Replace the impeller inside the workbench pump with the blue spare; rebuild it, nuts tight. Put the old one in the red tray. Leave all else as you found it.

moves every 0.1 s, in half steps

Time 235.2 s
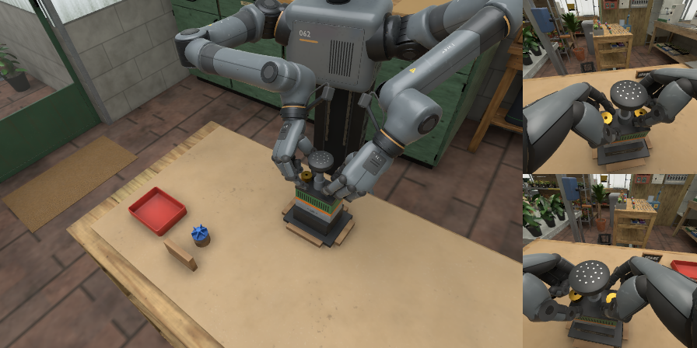C546 R510642377543584466426511433015t517523624i525565625m506544575r487540567e442602469 L526642373457584534549490587013t519473623i526430625m506456575r487460567e625566427

R470498523i500501500 L532498483t499500500
R460500518 L539502478t498502501
R456500503t498505499i500502500 L542502492i499508499
R493500526t499509499 L507502474i499510499
R536500552t500510499 L464502452i499511498
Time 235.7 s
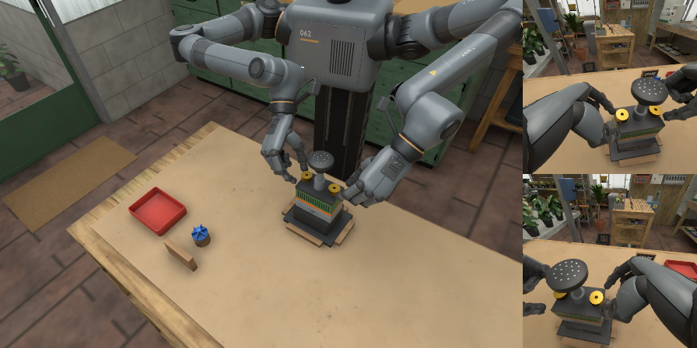C546 R506642384543584466426510433015t516525623i525567625m506544575r487540567e437602476 L531641366457584534549490587014t517475624i525433625m506456575r487460567e630570427

R539502523t501504499 L451502481i500504499
R528502478t501500500 L463502521i500499500
R542500481t501498500i500498500 L463498521i500497501
R548500496 L460498507t506495500e468490491
R507502474i499490499 L495498526t505492499
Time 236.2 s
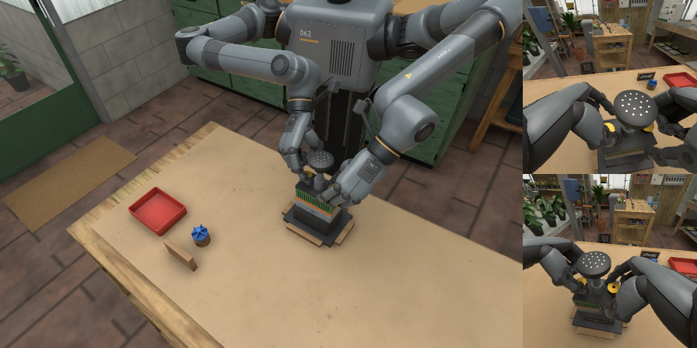C546 R515642382542584466426510433017t517525623i526574626m506544575r487540567e442601470 L522642368458584534549489587020t516481624i525433625m506456575r487460567e620566423

R463502450i499488499 L536498548t504490499
R458498480i500496499 L544498523t501495499
R471498524i500501500 L534498482t499500500
R461500520 L539502478
R456500503t498505500 L542502492i500507498
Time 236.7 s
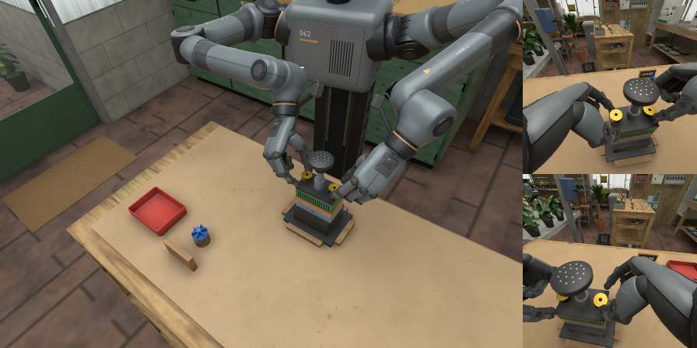C546 R505642381543584466426511433022t517518624i525567625m506544575r487540567e438601474 L532641370457584534549490587017t517474623i526425626m506456575r487460567e630569427

R493500525t498509499i500501500 L507502474i499509498
R537500550t500510499 L464502452i499510498
R541500522t501504500 L451502481i500503500
R529502480t501499500 L463500521i500499501
R540500482 L463498521i500498501
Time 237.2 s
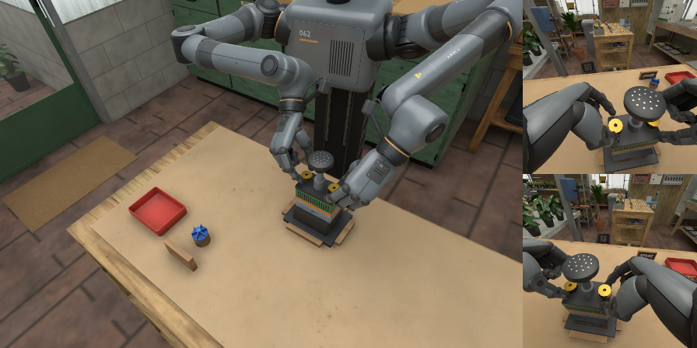C546 R511642383542584466426510434016t517526623i526573625m506544575r487540567e439601473 L525642367458584534549489586019t513480624i525433625m506456575r487460567e623567424

R545500495i499495499 L462500507t506495500
R507500474i499490499 L493498526t505491499i500499500e512498508
R463500450i499489498 L534496549t504489499
R458498480i499496499 L546498523t501495500
R473498524i500501500 L534500482t499500500
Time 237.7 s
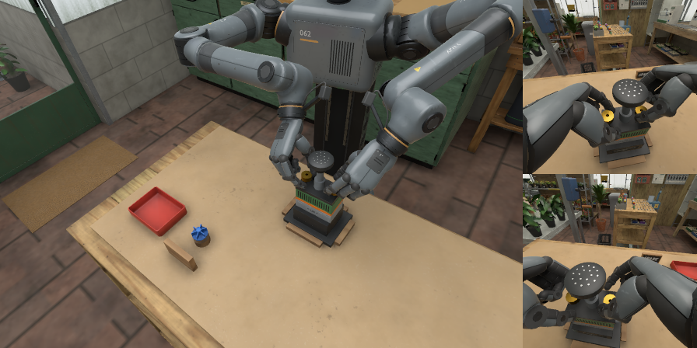C546 R509642379543584466426511433017t518521624i525565624m506544575r487540567e441601470 L528641372457584534549490587015t518473624i526427626m506456575r487460567e628567427

R461500520 L539502480t498502500
R456500503t498505500i500502501 L542502492i500507499
R493500526t499508499 L505502474i499510498
R537500550t501510499 L462502453t500501500i499510498
R539502521t501504500 L451502481i500502499
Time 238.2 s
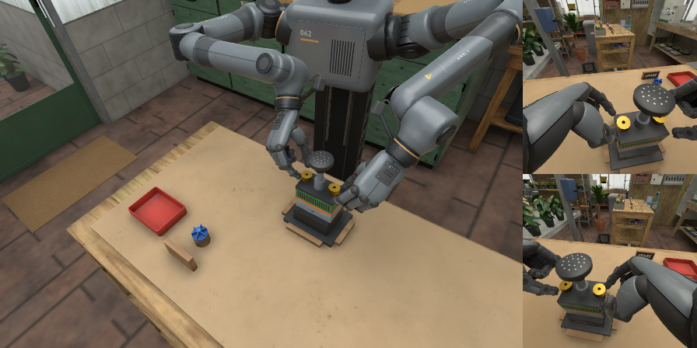C546 R508641386542584466426510434014t516526623i526570626m506544575r487540567e437601476 L528642364457584534549489587013t516476623i525435624m506456575r487460567e626569424

R529502480t501500500 L465500520500502500500i500498500
R542500481500504500500t501498500 L464498523500508500500t503497500i500497501
R547500494500508500500t500498500i499495499 L460502507500516500500t504493500
R507502474502512499500i499491498e522506479 L498502522500518500500t502492499
R462502453502512499500i499489498 L544500545498520501500t501493499e558520520
